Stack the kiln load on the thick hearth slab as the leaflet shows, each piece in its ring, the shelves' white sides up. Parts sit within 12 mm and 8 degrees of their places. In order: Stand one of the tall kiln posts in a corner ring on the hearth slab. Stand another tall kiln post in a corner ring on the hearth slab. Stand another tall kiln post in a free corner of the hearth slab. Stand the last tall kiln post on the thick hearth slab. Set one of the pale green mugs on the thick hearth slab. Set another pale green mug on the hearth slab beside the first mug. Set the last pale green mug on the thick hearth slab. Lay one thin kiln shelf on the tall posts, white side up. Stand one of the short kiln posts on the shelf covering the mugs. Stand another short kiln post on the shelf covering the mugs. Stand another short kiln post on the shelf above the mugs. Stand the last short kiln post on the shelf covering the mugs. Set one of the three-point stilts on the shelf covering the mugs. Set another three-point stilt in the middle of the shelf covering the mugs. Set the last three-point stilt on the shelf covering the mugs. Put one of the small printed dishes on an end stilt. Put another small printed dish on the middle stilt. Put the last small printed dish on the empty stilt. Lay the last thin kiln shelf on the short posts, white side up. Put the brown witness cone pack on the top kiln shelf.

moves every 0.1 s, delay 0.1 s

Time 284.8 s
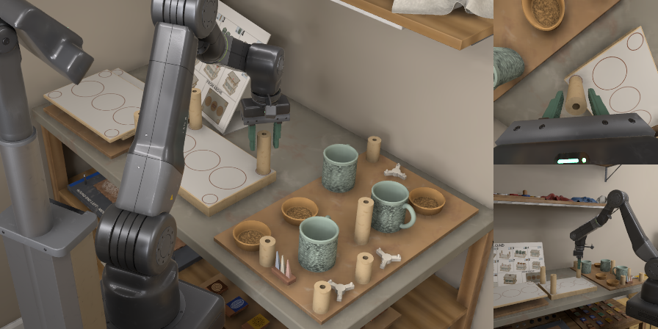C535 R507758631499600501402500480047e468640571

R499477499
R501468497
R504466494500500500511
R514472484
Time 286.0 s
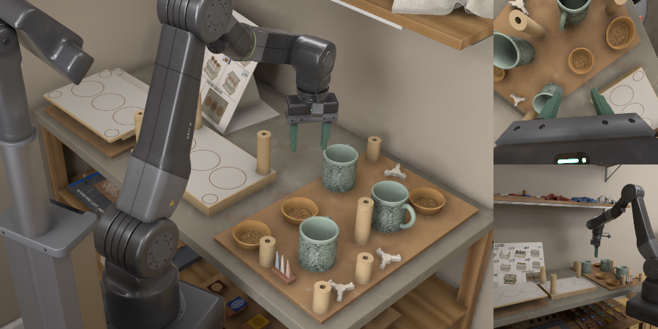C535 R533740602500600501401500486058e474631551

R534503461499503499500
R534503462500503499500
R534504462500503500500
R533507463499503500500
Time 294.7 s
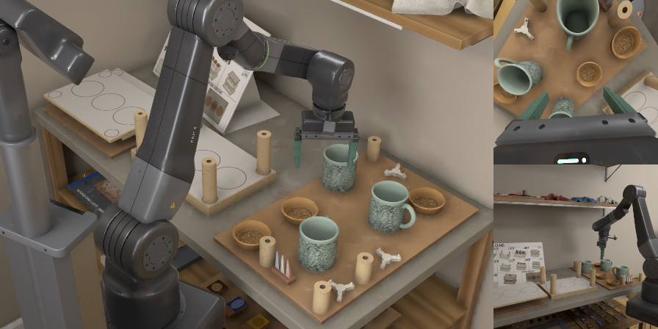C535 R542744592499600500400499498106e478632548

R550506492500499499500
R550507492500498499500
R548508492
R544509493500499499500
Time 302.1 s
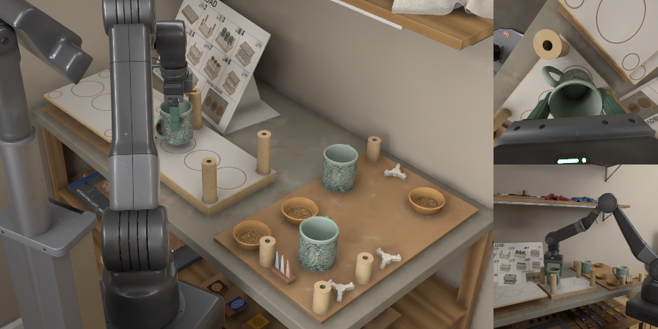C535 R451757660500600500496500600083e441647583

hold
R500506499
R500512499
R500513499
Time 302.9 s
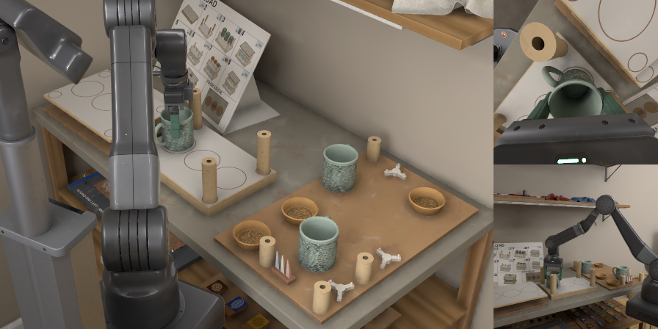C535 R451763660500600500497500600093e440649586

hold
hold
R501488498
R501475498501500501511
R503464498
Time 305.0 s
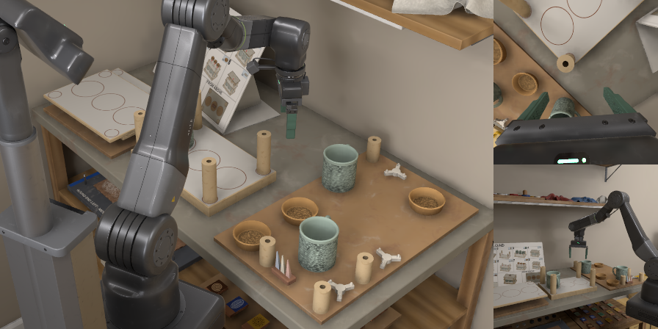C535 R523744635500600501491499600106e473640570

R550507481
R548509482500499499500
R544510483
R533511487
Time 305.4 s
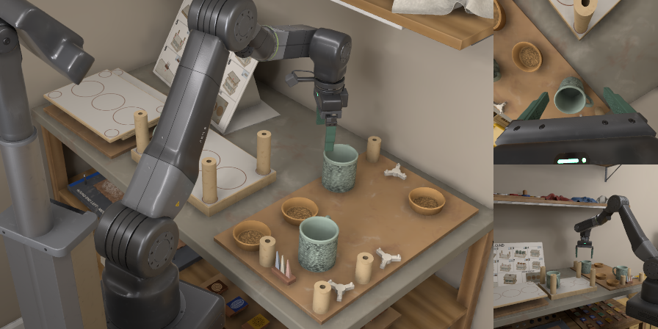C535 R545748627500600500490500599106e485645570

R520510492500499500500
R509506496
hold
hold
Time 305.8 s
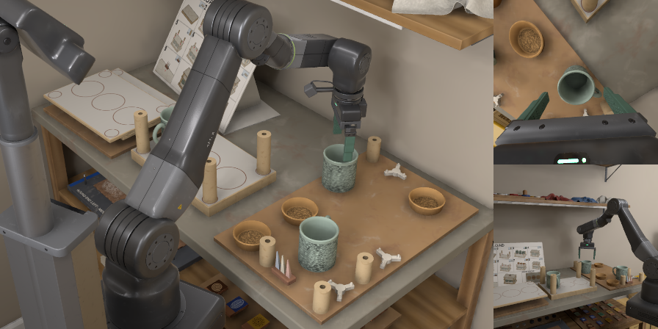C535 R553752624499600500489500599106e491649570

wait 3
R498499500
R497499500
hold
hold
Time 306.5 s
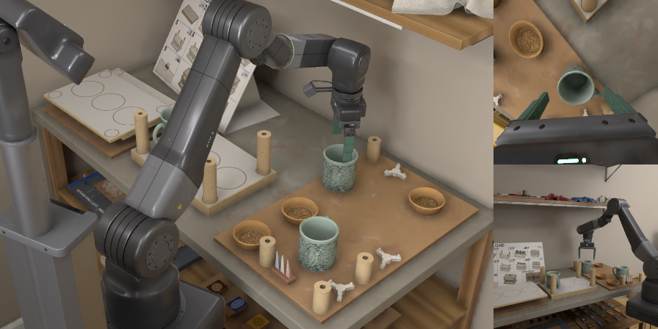C535 R553752624500600500489500599106e491649571

hold
R499509500
R499520500500500499500
R499529500
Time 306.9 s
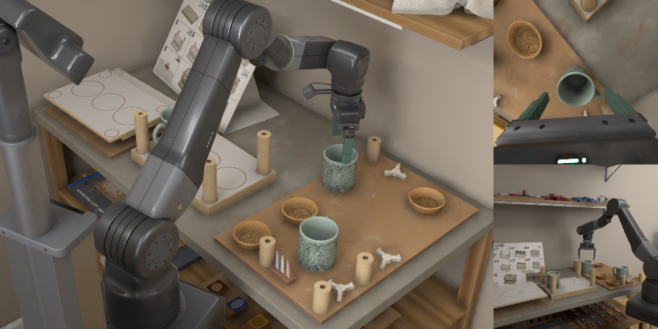C535 R553755624500600500489500599106e491650571

R499530499
R499525499
R499515499
R499507499
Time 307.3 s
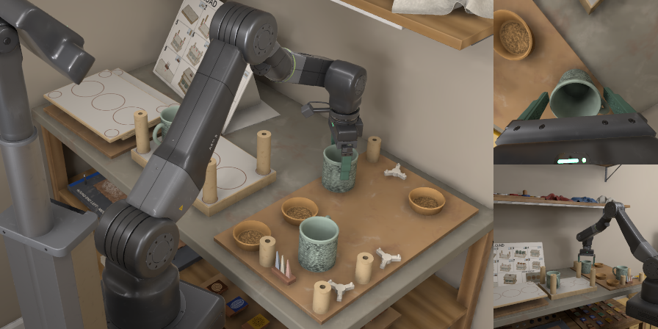C535 R553766624500600500489500599106e494654575

hold
hold
R499498500500500500460
R499498500500500500460
R499499499500500500460
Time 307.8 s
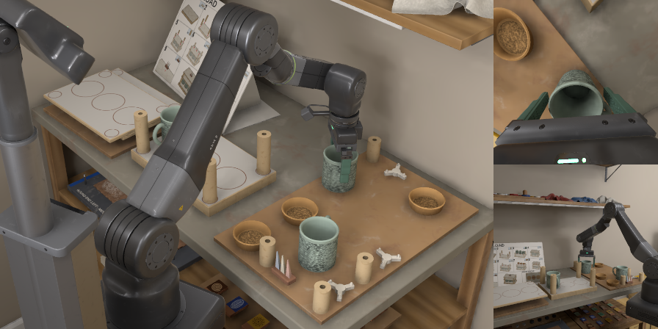C535 R553767624500600500489500599106e495655575

hold
R500499499500500500460
R500499500500500500490
R499498500501500500490
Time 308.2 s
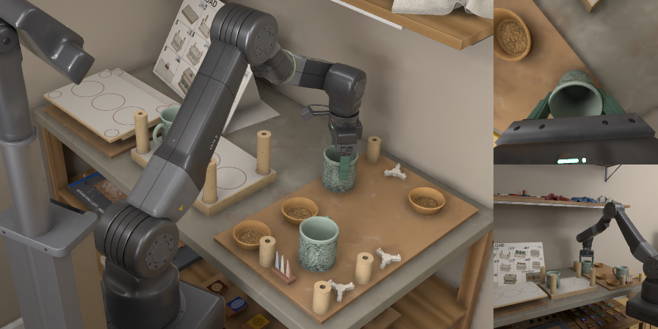C535 R553767624500600500489500599083e495655575

R497492502501498500490
R495485505500494500500
R490484512500488499500
R484488518500484499500
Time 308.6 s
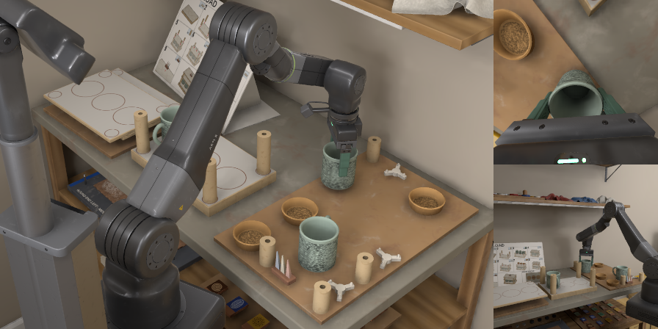C535 R552765625500600500485500599083e494654575

R482492522500482500500
R482494522500481500500
R482495521500481500500
R482495521500481500500
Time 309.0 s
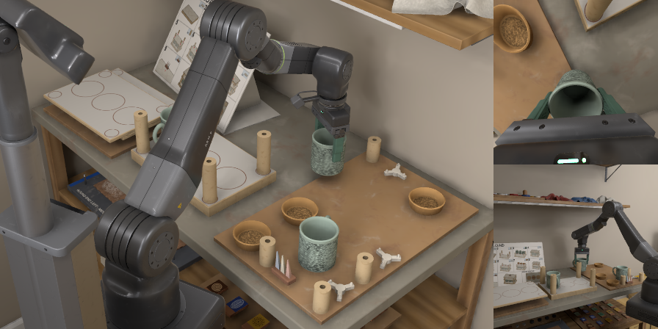C535 R545761634500600500459500591083e489654578

R483495520500481500500
R483496520501481500500
R484496520501481500500
R484496519500481500500
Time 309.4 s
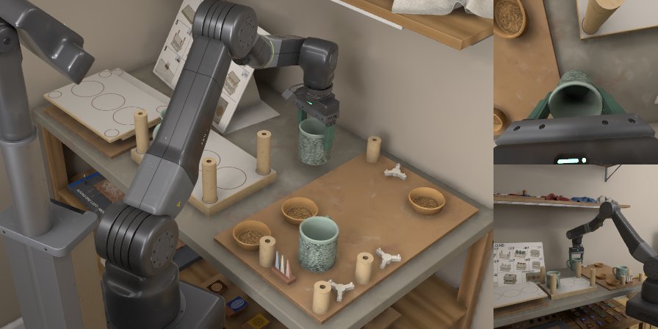C535 R538760644500600500435500576083e485655582

R483496518500482500500
R482496518500482500500
R481496516500481500500
R481496515500481500500
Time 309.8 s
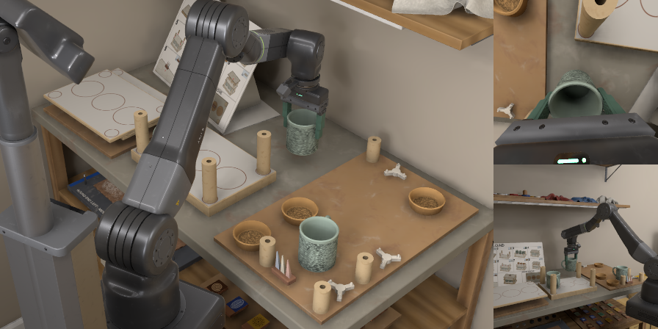C535 R531759651500600500418500557083e481657586

R480496513501481500500
R479496511501481500500
R477495509500481500500
R476495507500481500500
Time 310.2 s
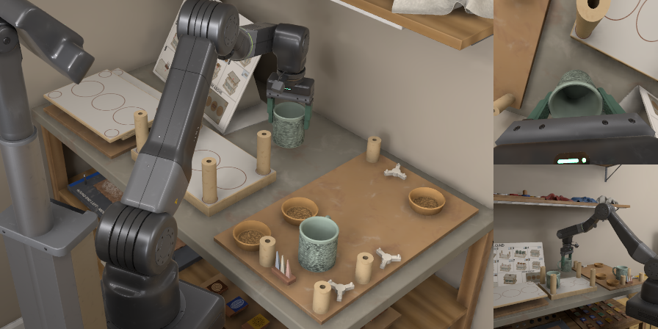C535 R522758658500600500404500528083e476657588

R476496505500481500500
R476496502500481500500
R476496499500481500500
R476495497500481500500
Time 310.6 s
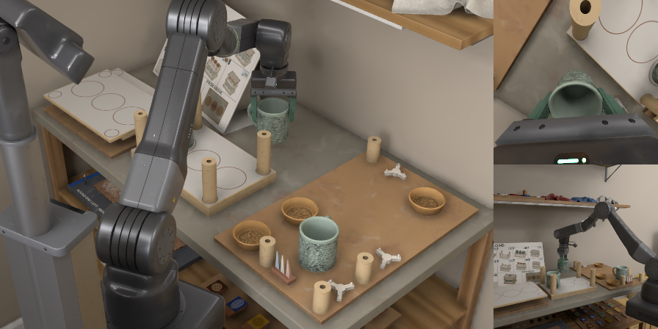C535 R511757661501600500400501499083e471656589

R475496495500481501500
R476496493500482501500
R477496491500482500500
R477496489500481500500
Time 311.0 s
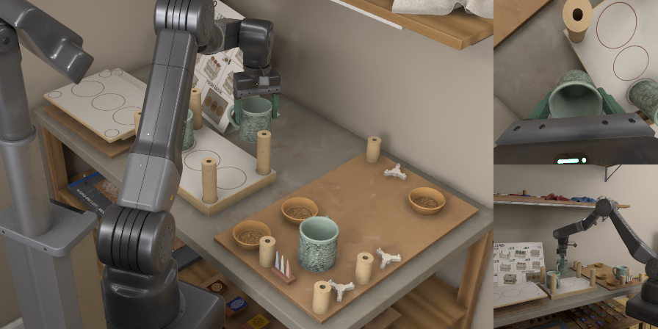C535 R501755659500600500405500470083e465652586

R477496488500481500500
R477496487500481500500
R477496486500481500500
R477497486500481500500
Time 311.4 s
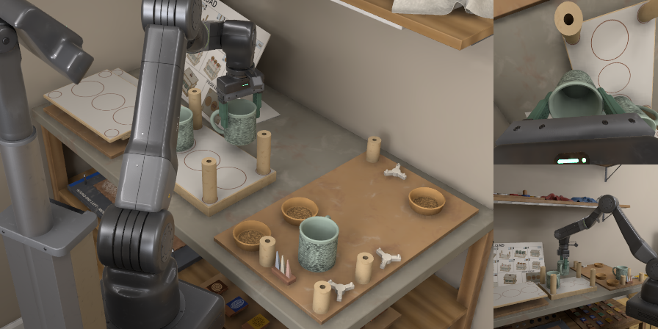C535 R492754655500600500415500447083e460647582

R477497486500481501500
R477498486500481501500
R476498486500481500500
R476499485500482500500
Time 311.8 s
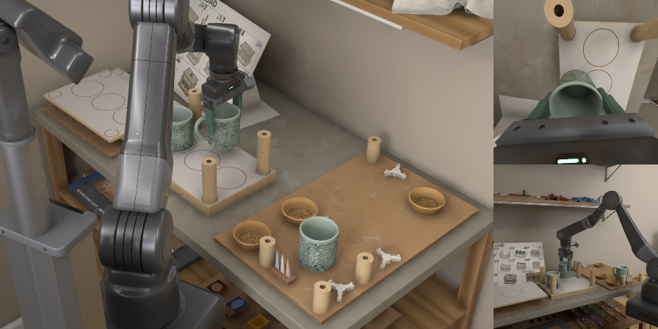C535 R480754649500600500437500422083e455642577

R476500485500482500500
R478503486500483500500
R483505490500486500500
R490506493500490501500
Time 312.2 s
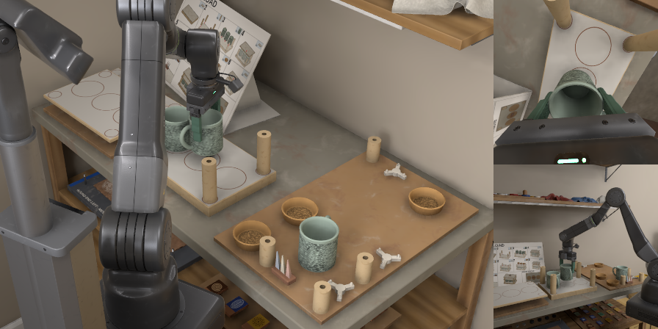C535 R470755643500600500460500408083e450639573

R496504496
R499501498500499500500
hold
hold
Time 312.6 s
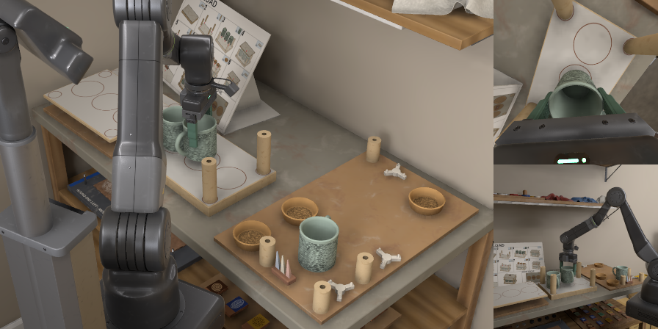C535 R467757642500600500469500405083e449639573

hold
hold
R501498499
R502498498
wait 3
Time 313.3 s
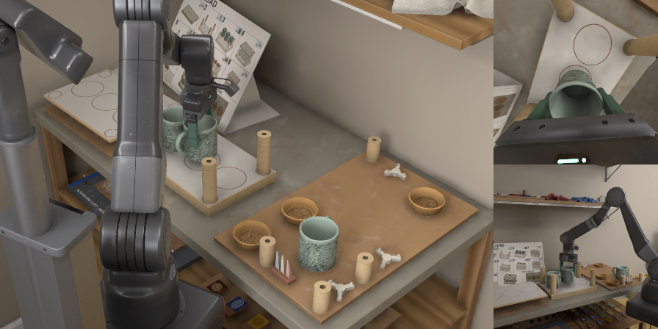C535 R468757641500600500469500405083e449639573

R501506500
R502512500
R501512500
R500509499500500500512
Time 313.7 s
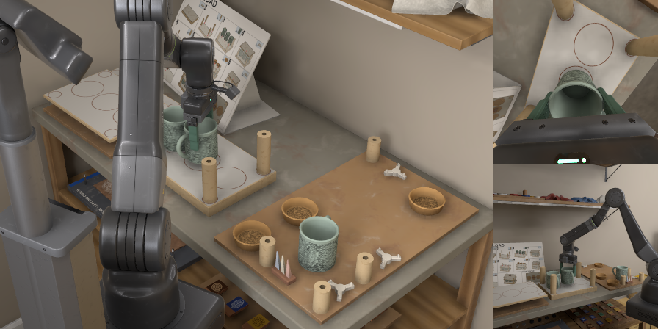C535 R468760642500600500469500405083e449640575

R500505498
hold
hold
hold
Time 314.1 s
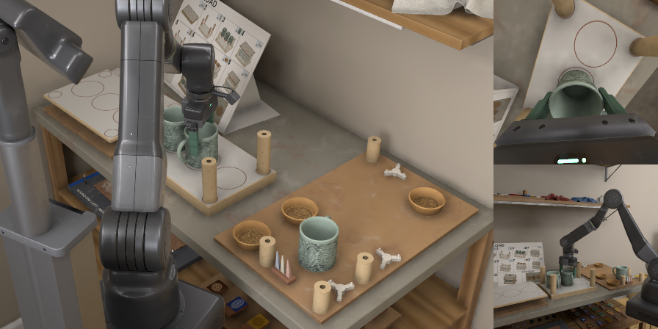C535 R468763642500600500469500405095e449641576

hold
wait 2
R500488499
R500476499500500500511
R501466497500503500500
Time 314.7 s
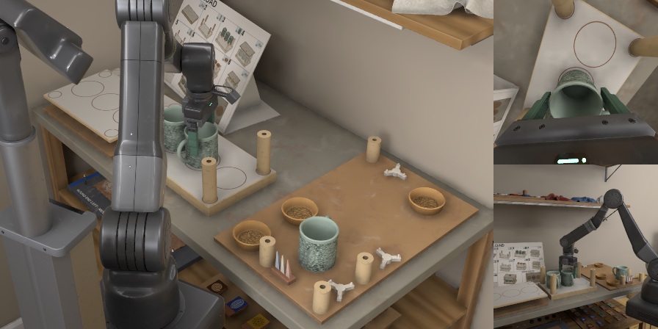C535 R468761642500600500469500405095e449640575

R503463495500508500500
R509468488500513500500
R515476480500516500500
R518483475500518500500
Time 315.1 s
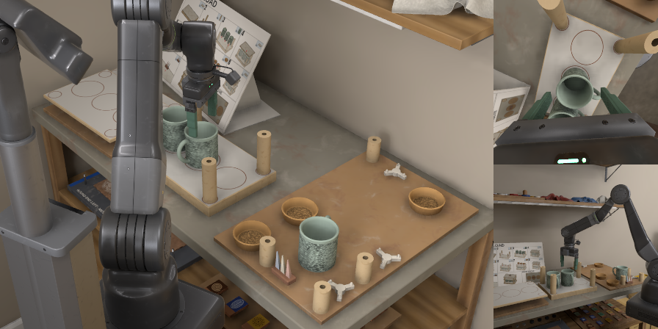C535 R470747639500600500458500409095e449635567

R519489474500519500500
R519493474500519500500
R519495474500518500500
R519496474500518500500
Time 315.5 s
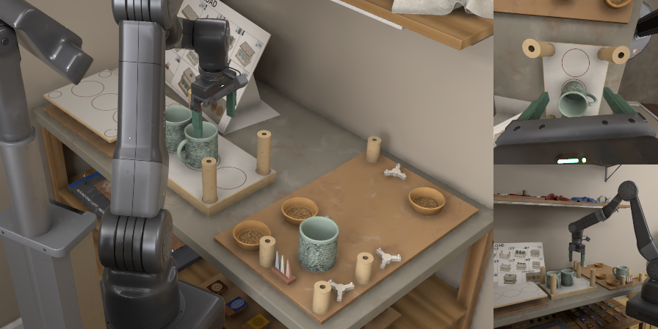C535 R478742629500600500435500424106e452630557

R519497474500518500500
R518499475500518500500
R518499475500518500500
R518500475499518500500
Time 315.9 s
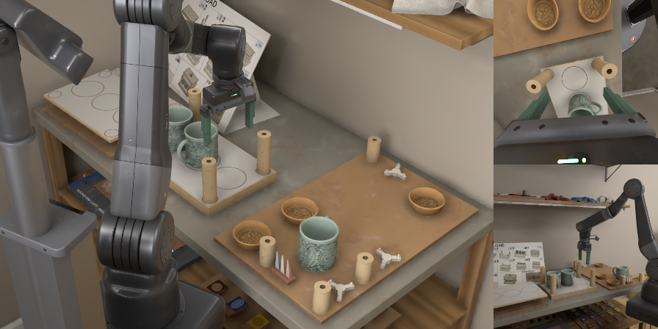C535 R486741618500600501417500445106e455627550

R518500475499518500500
R518501476500518499500
R518501476500519499500
R517501476500519500500
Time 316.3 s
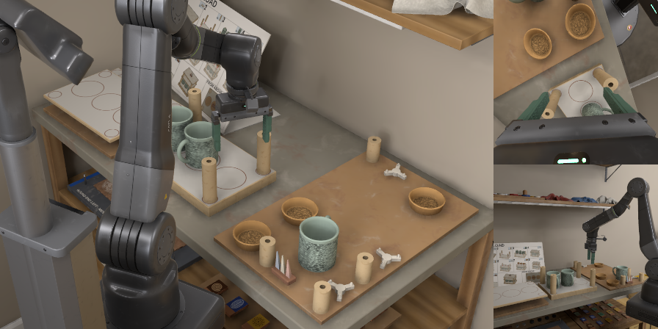C535 R494741608500600500405500470106e457626545

R517502476500518500500
R517502476500518500500
R517502476500518500500
R518502476499518500500
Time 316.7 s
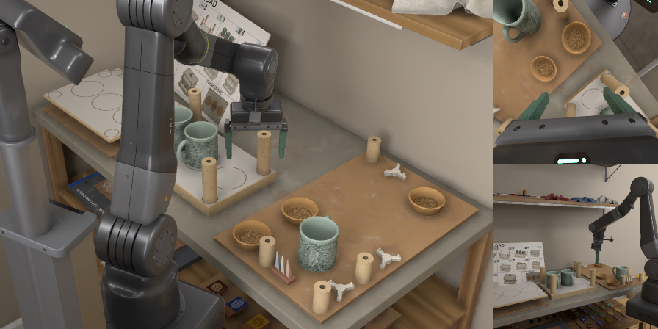C535 R502742597500600500400500498106e459625540

R518502476499518500500
R517502476500518499500
R517503476500518499500
R518503476500518500500
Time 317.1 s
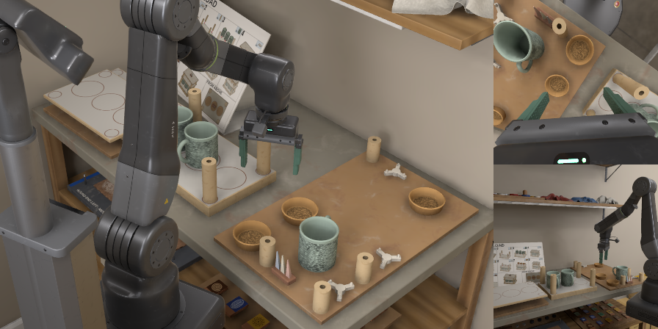C535 R510743587500600500403500525106e461624537

R518503476500519500500
R518503475500519500500
R518503475499518500500
R518504475499518500500
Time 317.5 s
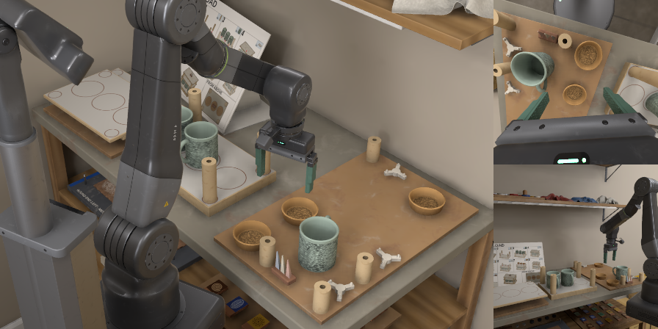C535 R518744577500600501414499552106e464624534

R518505475500518499500
R519505474500518499500
R519505474499518500500
R519507475500518500500
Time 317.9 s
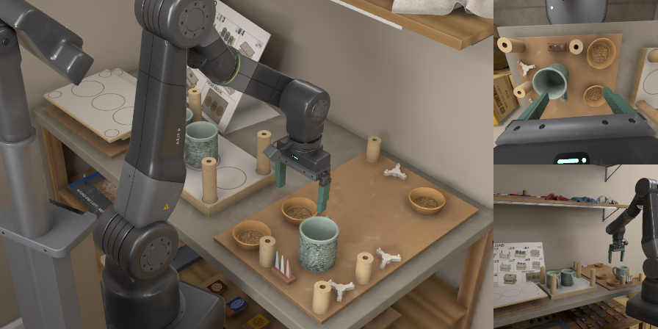C535 R525746567500600501429500571106e468624533

R518508476500517500500
R513509481500513499500
R508509489499509499500
R503505495
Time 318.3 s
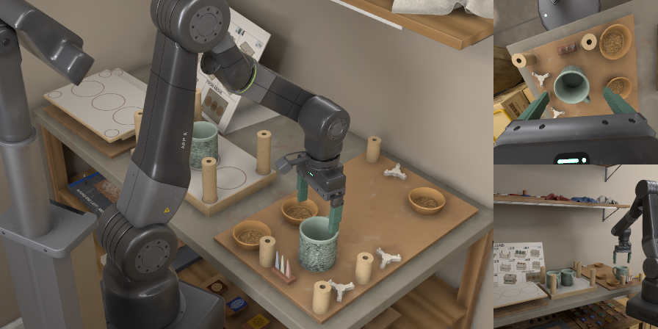C535 R534750556500600501452499587106e474626532

R500501499500501500500
hold
hold
hold
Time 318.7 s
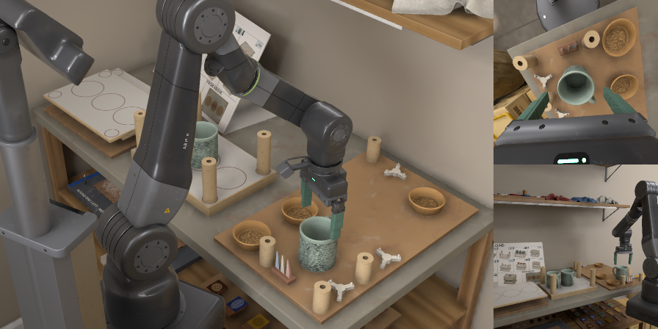C535 R535752554500600500455500589106e475626532

hold
hold
R498499501
hold
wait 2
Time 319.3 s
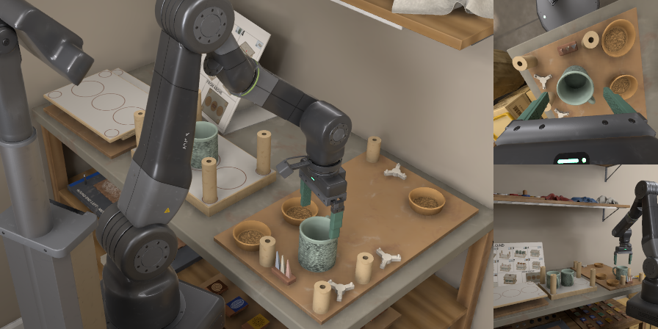C535 R535752555500600500455500589106e475626532

R499510500
R499520500
R499529500
R499531499
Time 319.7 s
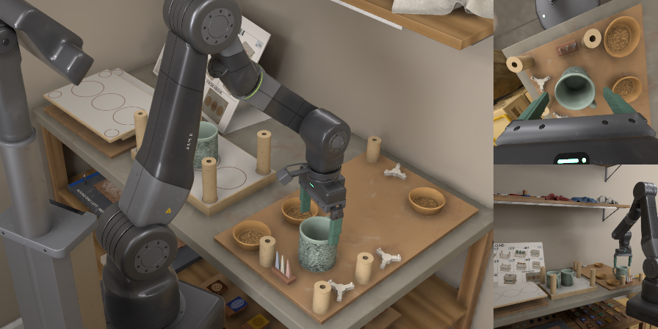C535 R535757555500600500455500589106e478627535

R499525499
R499515500
R499507500
hold
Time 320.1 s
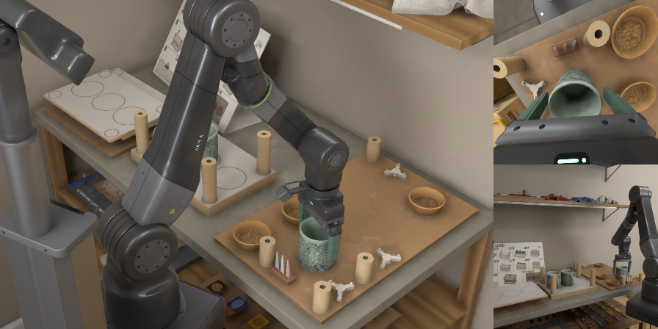C535 R535767555500600500455500589106e485631540

hold
R499499499500500500460
R499499500500500500460
R499499500500500500460
hold
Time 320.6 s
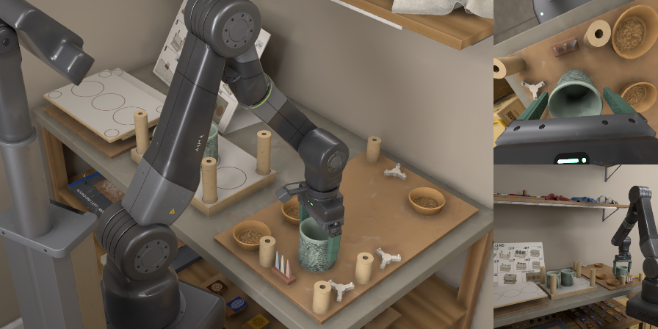C535 R535767555500600500455500589098e486632540

R499500500500500499460
R499500500500500499490
R499499500500500500490
R498492502500498500490
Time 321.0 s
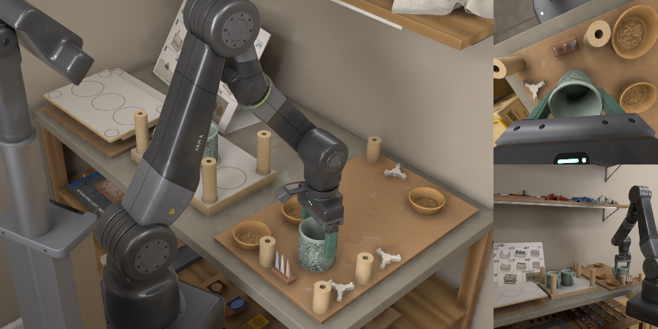C535 R535767555500600500455500589083e485631540

R496484505500494500500
R491480511500488500500
R486481516500484500500
R484483519500482500500
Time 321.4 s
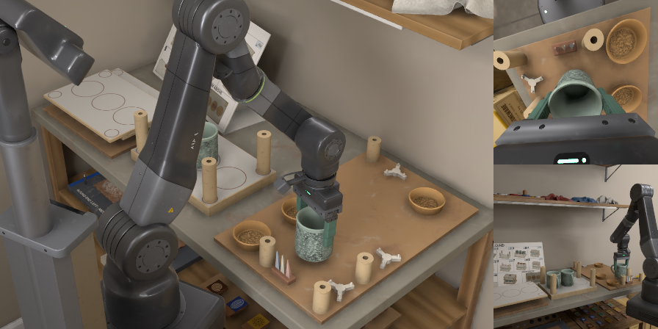C535 R532761558500600500444500583083e481629539

R484484520500481500500
R485485520500481500500
R485486519500481500500
R486486519501481500500
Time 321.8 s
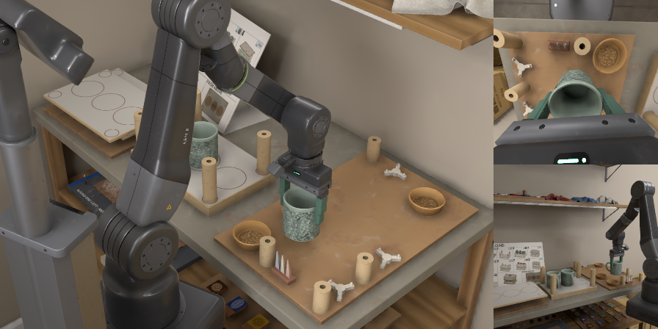C535 R526755567500600499423501564083e473627538

R486486518501481500500
R486486518500481500500
R485487518500481500500
R485488518501482500500
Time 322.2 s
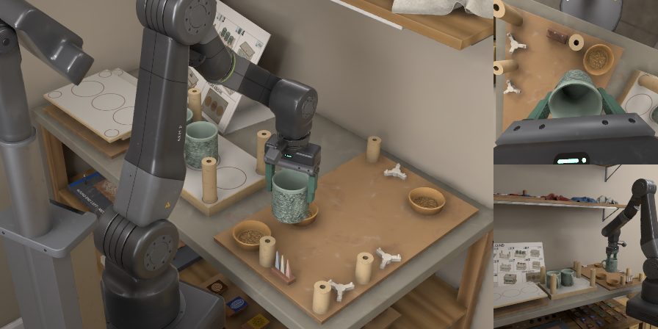C535 R520749575500600499408501538083e467625537

R486487518501481500500
R487487518500481500500
R486488517500481500500
R486488517500481500500
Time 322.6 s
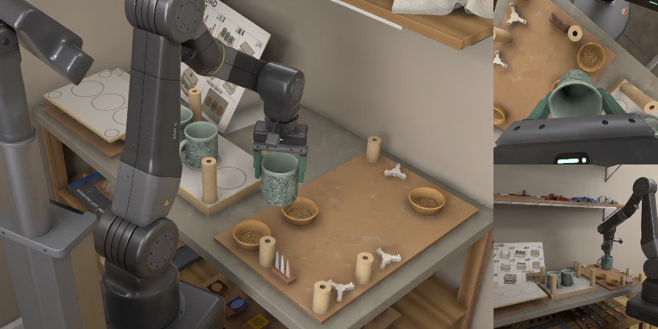C535 R514744583500600500401500510083e463624537

R486487517500481500500
R487488518500482500500
R487489518500482501500
R486489518501481501500
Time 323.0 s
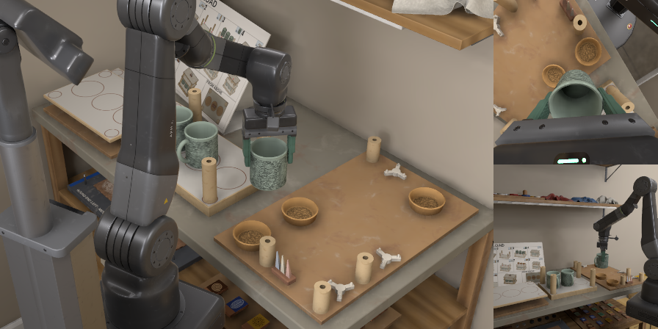C535 R508739591501600499402500482083e460624537

R486489517501481500500
R486490518500481500500
R485491518500481500500
R485492519501481500500
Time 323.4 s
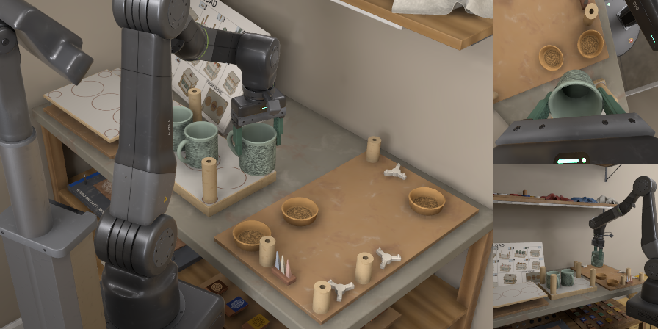C535 R502735599500600499411500454083e457624538

R485493519500481500500
R485495519500481500500
R485497520500481500500
R485500519500482501500
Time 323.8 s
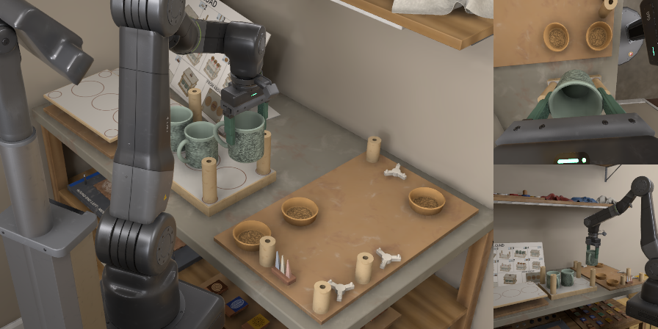C535 R495733608501600500428500430083e456624540

R485503519501482501500
R486507519501481500500
R487511517500481500500
R488516515500481500500
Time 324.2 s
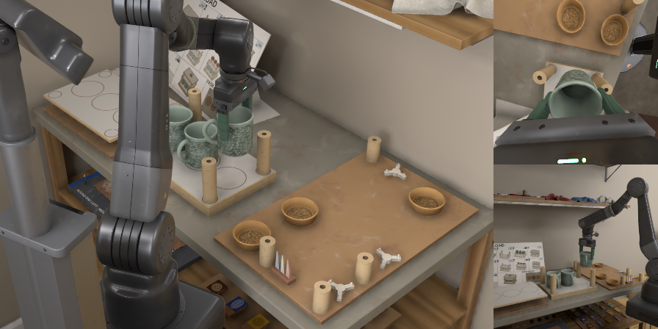C535 R489736617500600500451500413083e455626546

R490520512501481500500
R493523508501481500500
R495525506500482500500
R496526504500482500500
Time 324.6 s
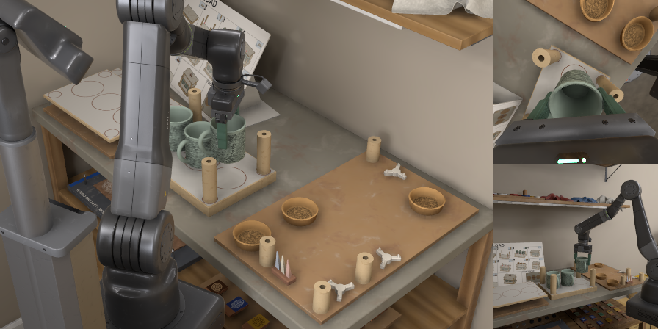C535 R485746622500600500478500403083e455629554

R497525502500483500500
R498519500500486500500
R499513499500490500500
R500506498
